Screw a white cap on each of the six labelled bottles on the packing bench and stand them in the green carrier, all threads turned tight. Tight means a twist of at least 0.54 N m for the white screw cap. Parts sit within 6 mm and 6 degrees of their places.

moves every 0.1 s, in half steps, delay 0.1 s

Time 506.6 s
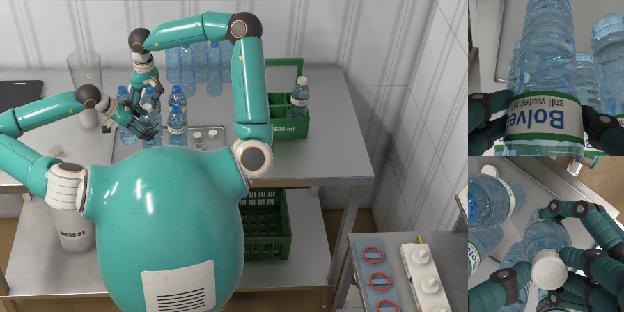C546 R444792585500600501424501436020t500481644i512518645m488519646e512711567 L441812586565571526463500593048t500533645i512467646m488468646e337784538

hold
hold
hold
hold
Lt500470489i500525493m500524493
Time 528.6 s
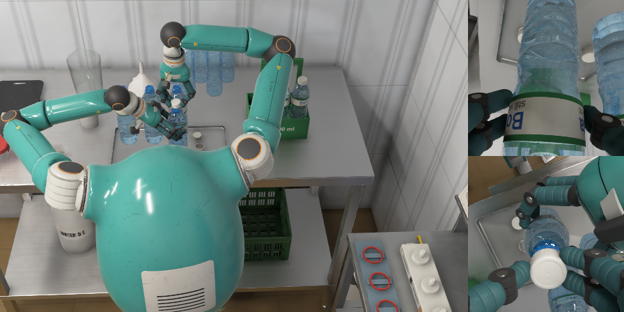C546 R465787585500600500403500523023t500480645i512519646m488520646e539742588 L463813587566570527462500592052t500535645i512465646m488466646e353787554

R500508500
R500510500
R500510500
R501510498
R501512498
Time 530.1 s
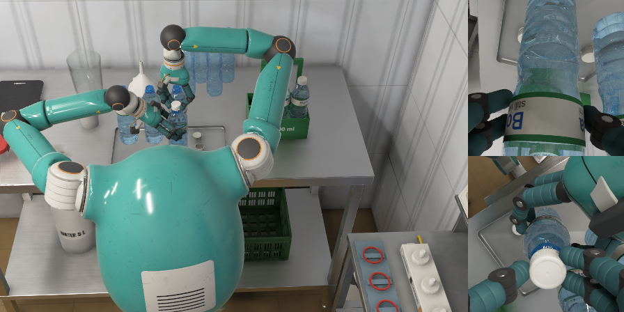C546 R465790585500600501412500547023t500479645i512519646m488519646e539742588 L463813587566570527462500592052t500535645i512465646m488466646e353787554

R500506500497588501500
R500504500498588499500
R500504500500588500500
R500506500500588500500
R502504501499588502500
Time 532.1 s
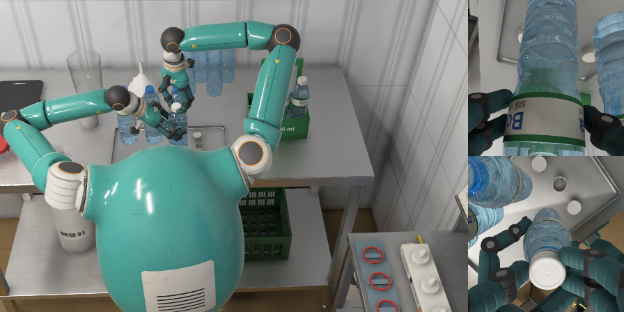C546 R465791585499600501579501438023t500479645i512518646m488519645e539727578 L463813587566570527462500592052t500535645i512465646m488466646e353787554

R501504498498588499500
R501504498500588500500
R501506498500588500500
R501506498497588501500
R501504498497588501500
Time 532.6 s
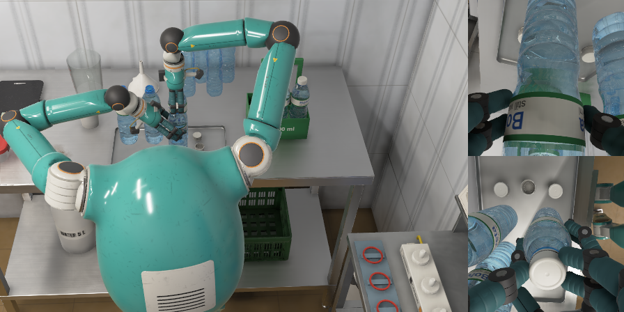C546 R465791585500600501507501400022t500479645i512518646m488519645e538722575 L463813587566570527462500592052t500535645i512465646m488466646e353786554

R501506498498588499500
R498506499498588499500
R498504499500588500500 L500500500
R499506497500586500500
R499506497497586501500
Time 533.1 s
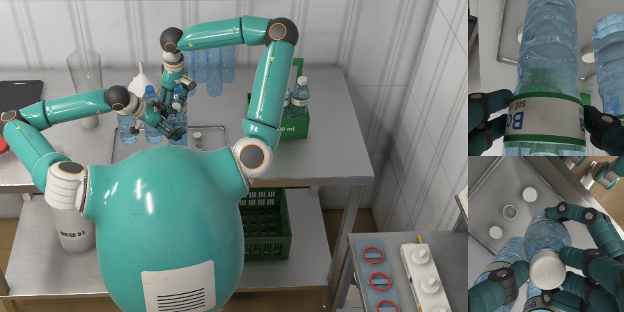C546 R465791585500600501431501428022t500479645i512518646m488519645e537717571 L463813587566570527462500592052t500535645i512465646m488467646e353787554

R500506500497588501500
R500506500500572500500
R498506499500536500500
hold
hold
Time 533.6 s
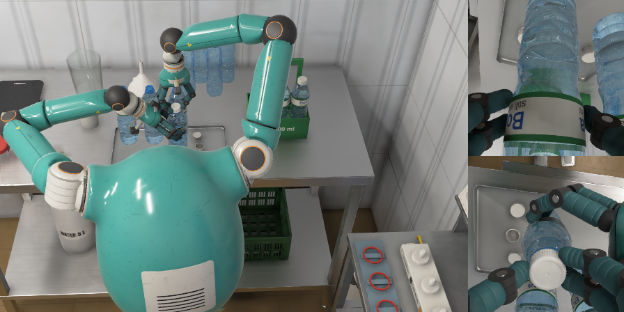C546 R465792585500600501403500477022t500479645i512518646m488519645e535713567 L463813587566570527462500592052t500535645i512465646m488467646e353787554

R500502500500500500500t500511496i500493498m500493498
Rt500504499i500497500m500497500
Rt500499500i500501500m500501500
R498502499500490500500t500498500i500502500m500502500
R500504500500454500500t500497500i500503500m500503500
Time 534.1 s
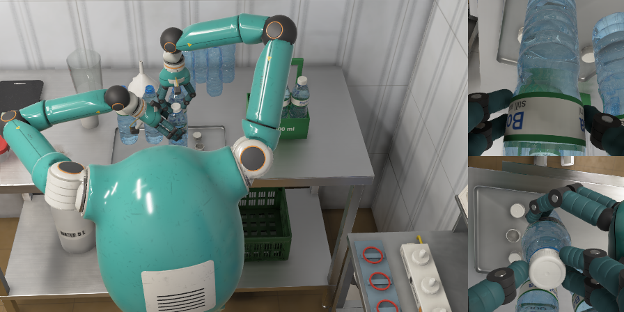C546 R465791585500600501403500477025t500478645i512519646m488520646e535713567 L463813587566570527462500592052t500535645i512465646m488467646e353787554

R500504500500416500500t500497500i500504500m500504500
R500502500501398498500t500497500
R500500500501394498500i500504500
R500500500500394500500m500502501e507522520
R500500500500394500500t500499500i500503500m500502501
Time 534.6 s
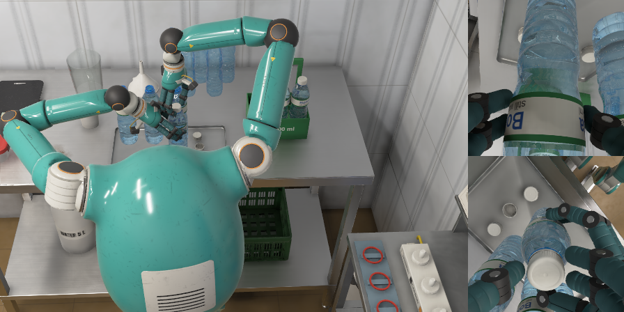C546 R465792585500600501451501413034t500474645i512524646m488524646e537719572 L463813587566570527462500592052t500535645i512465646m488467646e353786554

R500500500501394498500
R502500501503394499500m500501500
R500500500500394500500
R500500500500394500500e503522515
R500500500501396498500
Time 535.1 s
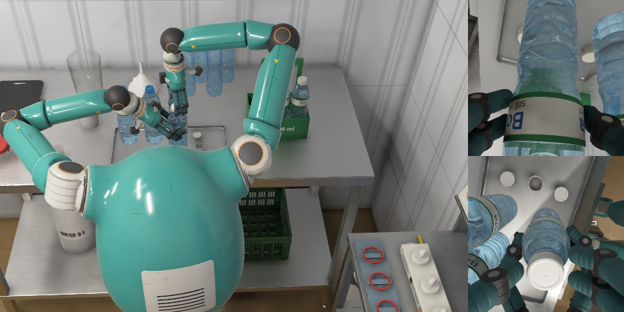C546 R465792585500600500547500412036t500473645i512526646m488526646e539726578 L463813587566570527462500592052t500535645i512465646m488467646e353787554

R500500500503396499500
R500504500500394500500
R502502501500394500500e503524515
R500500500500394500500
R500500500503394499500
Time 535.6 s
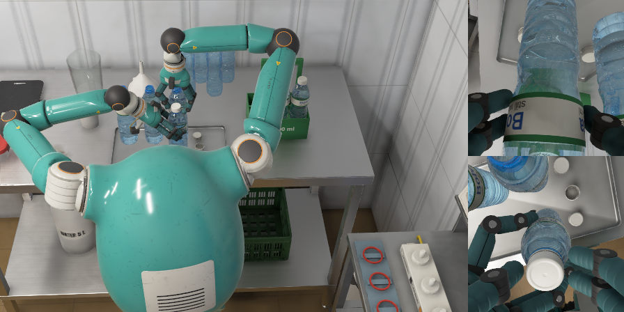C546 R465792585500600501600500491037t500473645i512526646m488526646e540733582 L463813587566570527462500592052t500535645i512465646m488467646e353787554

R500498500502394501500e500522512
R500500500500394500500
R500500500501394498500
R500502500501396498500e498522512
R500502500500396500500
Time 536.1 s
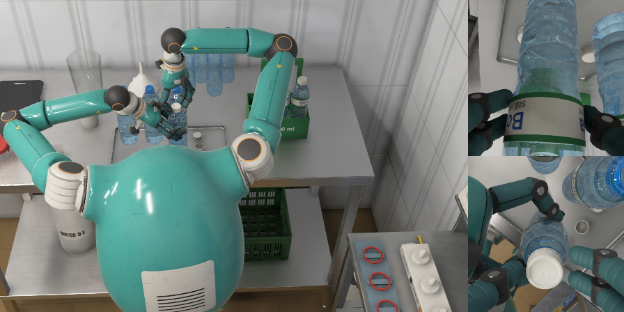C546 R465792585500600501561500579037t500473645i512526646m488526646e540739586 L463813587566570527462500592052t500535645i512465646m488467646e353786554

R500502500500402500500
R502500501500438500500
R500500500500478500500
R500500500
hold
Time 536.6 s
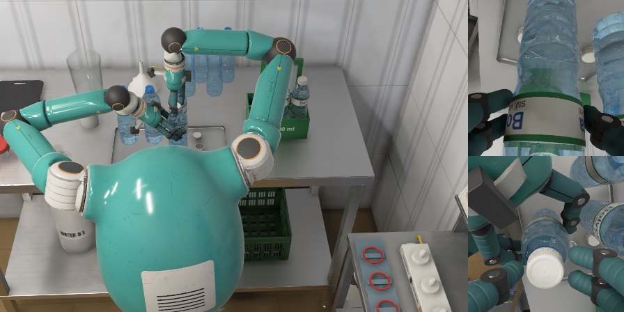C546 R465792585499600500508500600037t500473645i512526646m488526646e539744588 L463813587566570527462500592052t500535645i512465646m488467646e353786554

Rt500504500i500496500m500496500 Lt500481496i500516497m500514497
Rt500512500i500488500m500488500 Lt500468489i500526492m500524493
R501500498t500508500i500492500m500492500 Lt500458482i500535488m500533489
Rt500509497i500494498m500494498 Lt500458481
Rt500523488i500484492m500486493 Lt500457481i500535488m500533489
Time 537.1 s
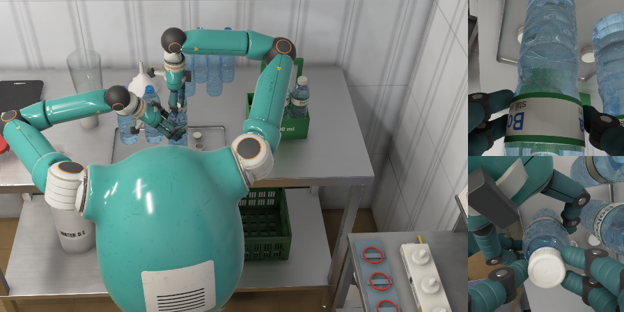C546 R465792585499600500509500600025t500478646i512521647m488519647e539744588 L463813587566570527462500592049t500533645i512467646m488468646e353787554

Rt500535478i500473486m500475487
R500500500500506500500t500536477i500471486m500474487
R500498500500542500500t500537478i500469486m500472487e502484492
R498498499500580500500t500536478i500468485
R498498499500596500500
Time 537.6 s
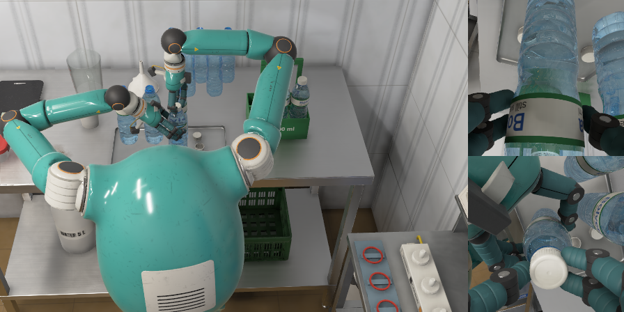C546 R465792585500600501530500595020t500482644i512520646m488518645e539743588 L463813587566570527462500592049t500533645i512467646m488468646e353787554

R498498499498600499500e501472487
R498498499497602501500
R498498499499600502500
R498498499500600500500
R498498499498596499500
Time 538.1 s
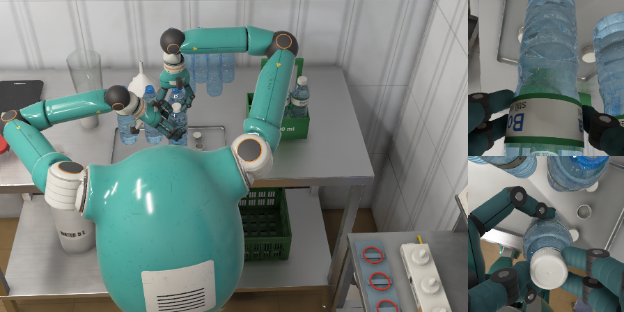C546 R465792585500600501595500532020t500482644i512520646m488518645e540737585 L463813587566570527462500593048t500533645i512467646m488468646e353787554

R497498501497578501500e500480488
R498498499499556502500
R498498499500546500500
R500498500500544500500
R500498500499544502500
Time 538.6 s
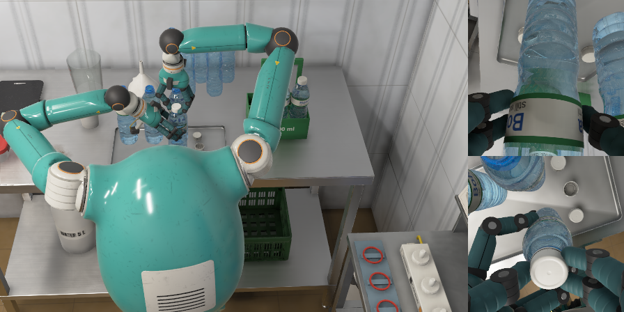C546 R464792585500600500596500471020t500482644i512520646m488518645e539732582 L463813587566570527462500592048t500533645i512467646m488468646e353787554

R498498499499544502500
R498498499500544500500
R498498499500544500500
R500498500500544500500e497484489
R500498500499544502500
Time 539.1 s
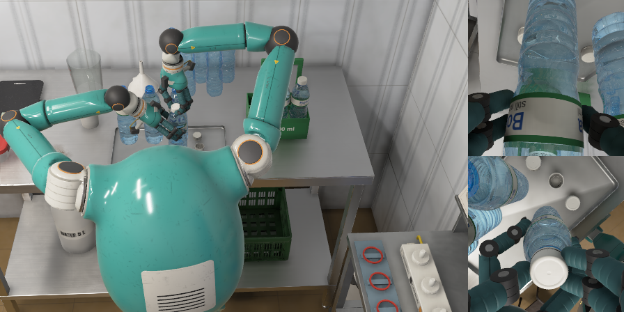C546 R464792585500600500576500434020t500482644i512520646m488518645e539730581 L463813587566570527462500592048t500533645i512467646m488468646e353787554

R498498499499544502500
R500500500500544500500
R500498500500544500500
R500498500499542502500
R500498500499534502500
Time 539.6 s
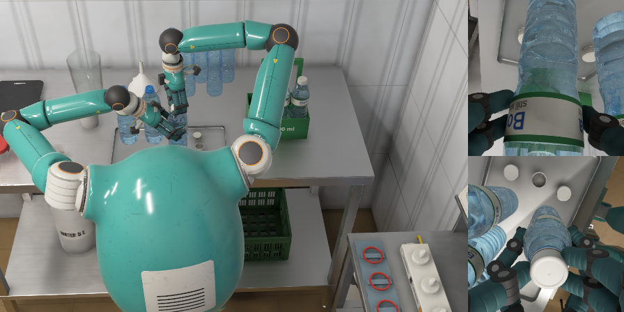C546 R464792585500600500544500410021t500482644i512520646m488518645e538727579 L463813587566570527463500593048t500533645i512467646m488468646e353786554

R500498500500524500500t500536479m500471486
R500498500500518500500
R500498500500518500500
R500500500500518500500
R500500500500518500500
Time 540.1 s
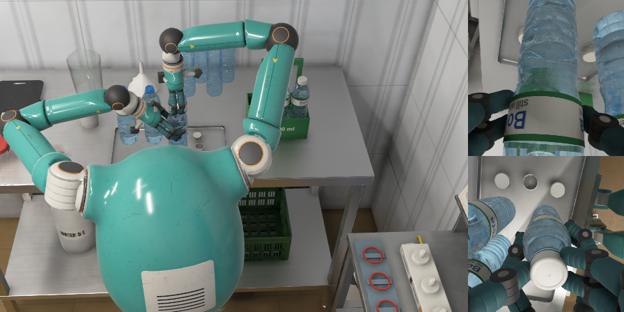C546 R464792585500600500526500404021t500481644i512519645m488519646e538726578 L463813587566570526463500593048t500533645i512467645m488469646e353786554

R500498500500518500500e501492494
R500498500500518500500
R500500500502518501500
R500500500500498500500 L500500500500500500500
hold
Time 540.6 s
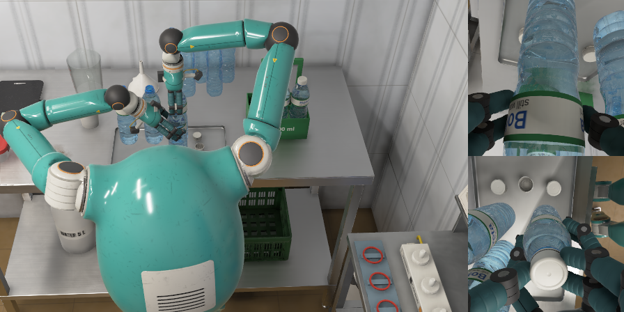C546 R464792585499600500515500401020t500481644i512519645m488518646e538725577 L463813587566570526464500593048t500533645i512468645m488469646e353786554

hold
hold
hold
Lt500467488i500526493m500525492
Lt500488498i500509499m500509499
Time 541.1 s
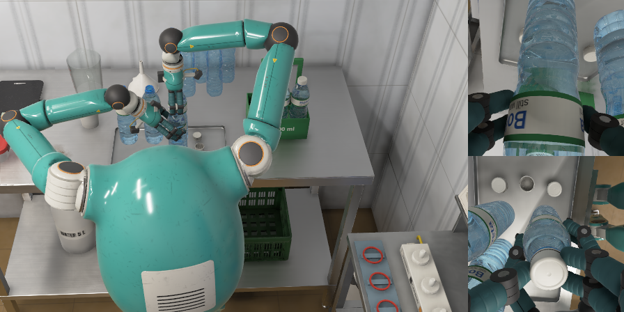C546 R464792585500600499519499402021t500481644i512519645m488518646e538725577 L463813587567570525465500594048t500533645i512467645m488469646e353786554

Lt500501500i500499500m500499500
Lt500502500i500498500m500498500
Lt500502500i500498500m500497500
Rm500470485 Lt500503500i500497500m500497500
Lt500510500i500491501m500490500
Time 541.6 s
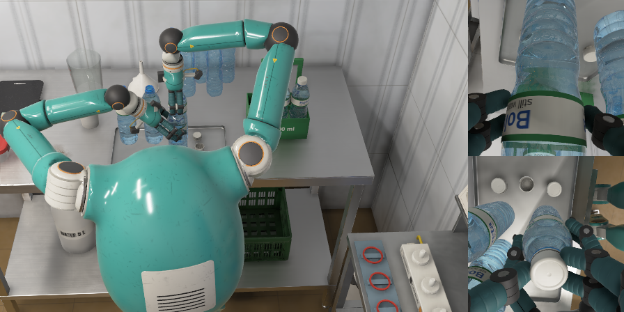C546 R464792585500600499519499402021t500481644i512519645m488518646e538725577 L463813587566570526464500593055t500537645i512464646m488465646e353786554

Lt500509500i500489501
Lt500505500i500494501
Li500499500m500498500
hold
hold
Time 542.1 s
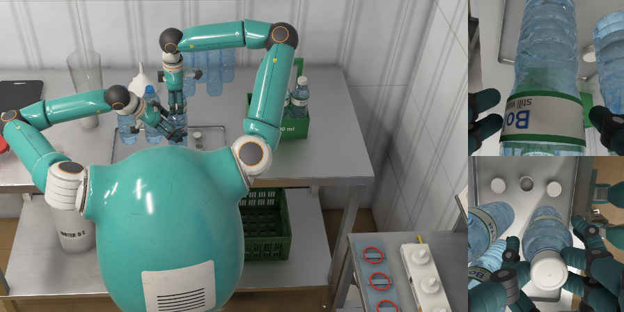C546 R464792585500600499518499402021t500481644i512519645m488518646e538725577 L463813587566570526464500593072t500545645i512455647m488456646e353786554

Li500501500
hold
L498498499
L489494496
L475490491
L459482484
R500496500 L447476480
R500486500500508500500 L442474477
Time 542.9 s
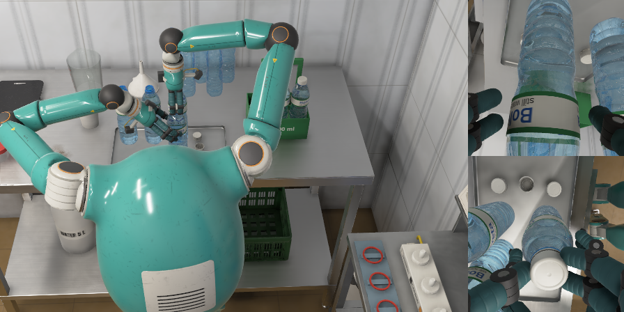C546 R464792585500600499518499402021t500481644i512519645m488518646e538725577 L458810585566570526463500593072t500545645i512456647m488456646e348785550

R503474499502518501500 L445474479
R505458498502530501500 L459480484
R512446500501538498500 L474488490
R527448501501542498500 L487494495
R542458503500544500500
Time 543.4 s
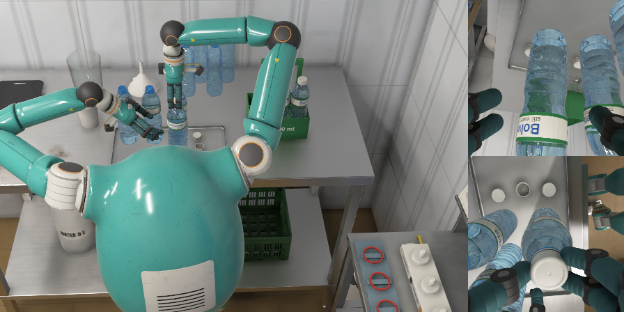C546 R465785585500600500498500400021t500481644i512519646m488518646e539722574 L445804580567570526463500593072t500545645i512456647m488456646e338781539

R558464507500550500500
R571464512498558499500e556494465
R580464525498566499500e558496461
R580466542500572500500
R577468556500574500500
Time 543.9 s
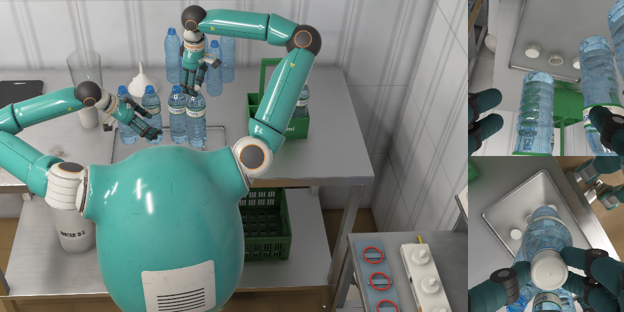C546 R482775588500600500448500414021t500481644i512519646m488518646e553719565 L445804580567570526464500593072t500545645i512456647m488456646e338781539

R575470564499572497500
R573470567499572497500
R571470566501570498500
R574474561500564500500
R579478555500556500500e515504490
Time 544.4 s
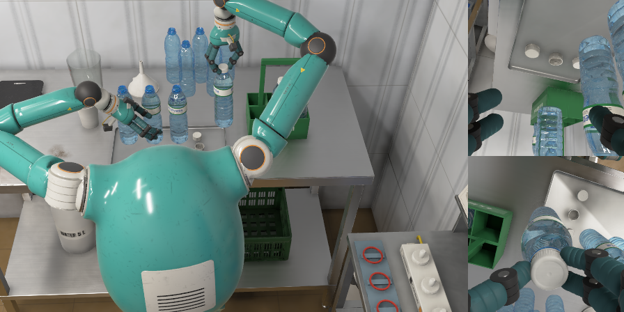C546 R502767605500600500406500467021t500481644i512519646m488518646e561722561 L445804580567570526463500593072t500545645i512456647m488456646e338781539

R584488542501538498500e524508486 Le500492500
R586496527501518498500e533518486
R575500516t500535479m500469484e532520488
R561504513e524516490
R542504511501500498500e515510494
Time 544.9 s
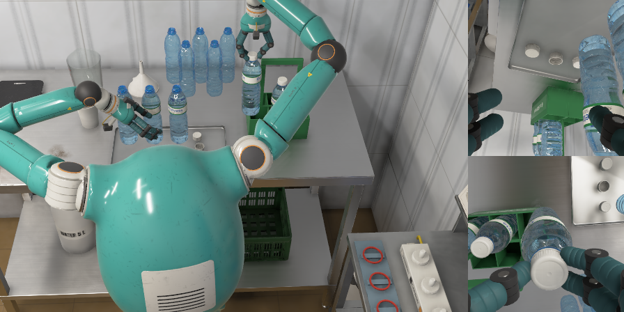C546 R524765616500600500400500497021t500481644i512519646m488518646e568726558 L445804580567570526464500593072t500545645i512456647m488456646e338779538

R526500507
R512498502
hold
hold
hold
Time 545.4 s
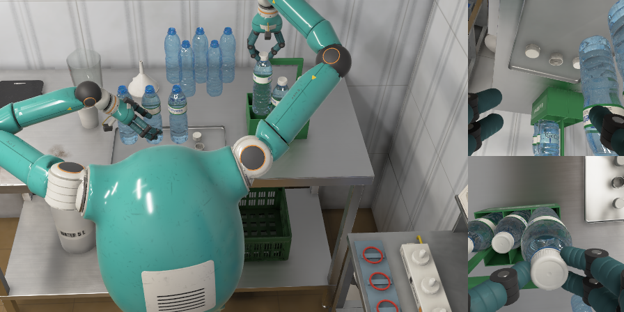C546 R531766617500600500400500497021t500481644i512519646m488518646e571728557 L445804580567570526463500593072t500545645i512456647m488456646e338779538

hold
hold
R498496499
hold
hold
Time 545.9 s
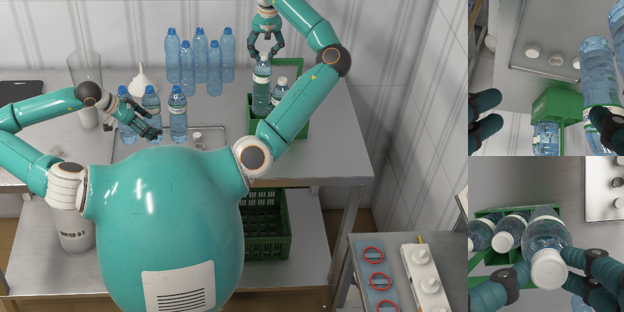C546 R531766617500600500400500497021t500481644i512519646m488518646e571728557 L445804580567570526463500593072t500545645i512456647m488456646e338779538

hold
hold
hold
hold
R500500500
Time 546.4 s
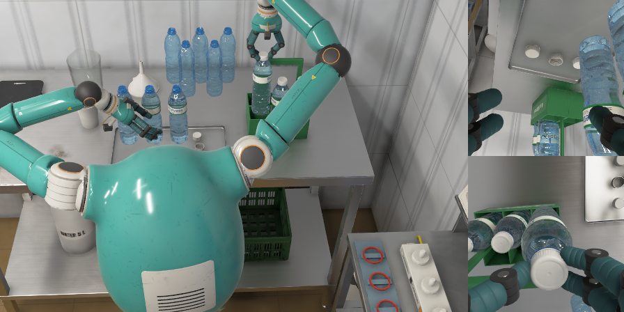C546 R531766617500600500400500497021t500481644i512519646m488518646e571728557 L445804580567570526463500593072t500545645i512456647m488456646e338779538

R501502503502500501500
R503504504503500504500
R503506504503500504500
R501506503
R501506503502500501500
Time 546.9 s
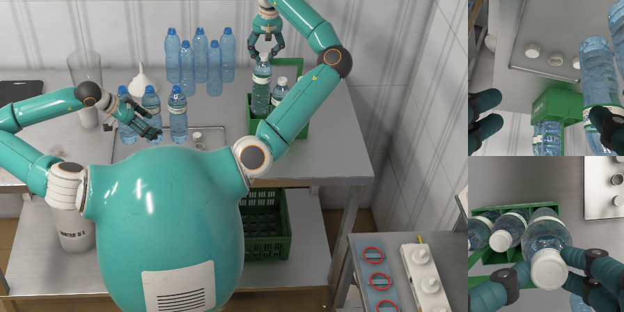C546 R531767618499600502400499497021t500481644i512519646m488518646e572729557 L445804580567570526463500593072t500545645i512456647m488456646e338779538

R500506500
R501506498
R500506500
R500506500t500535480i500468484
R498506499
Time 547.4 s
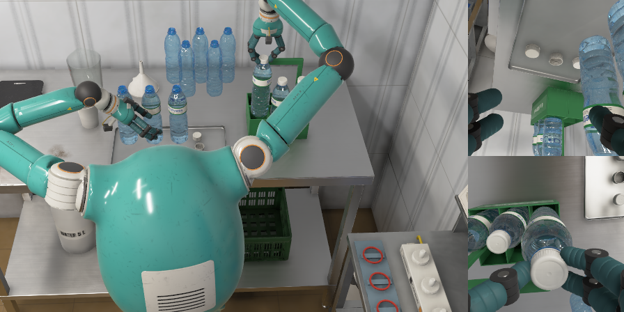C546 R531770619498600502400498497021t500481644i512519646m488518646e573730557 L445804580567570526463500593072t500545645i512456647m488456646e338779538

R498506499
R500504500
hold
R501498498
hold
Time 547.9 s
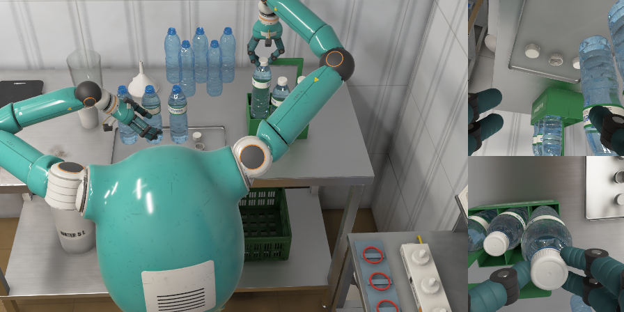C546 R531772619498600502400498497021t500481644i512519646m488518646e573731557 L445804580567570526463500593072t500545645i512456647m488456646e338779538

hold
hold
hold
hold
hold
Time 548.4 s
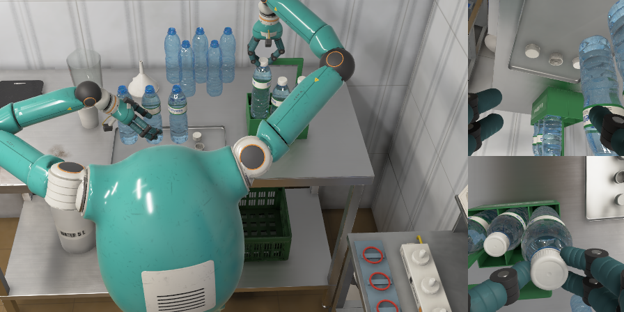C546 R531772618498600502400498497021t500481644i512519646m488518646e573731557 L445804580567570526463500593072t500545645i512456647m488456646e338779538

R500514500
R499534502
R499558502
R500570504497500501500
R500564504
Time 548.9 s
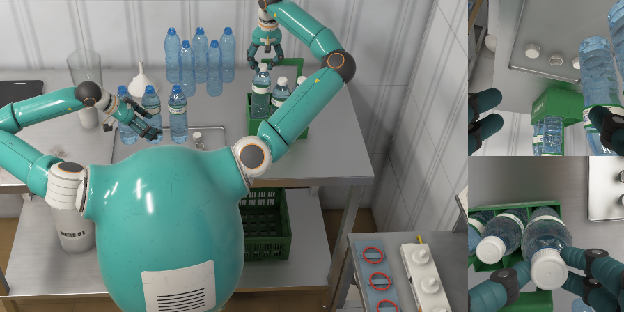C546 R531780619498600502400498497021t500481644i512519646m488518646e575733557 L445804580567570526463500593072t500545645i512456647m488456646e338779538

R500548504497500501500e499506506
R499530502
R498516499
R500504500
hold
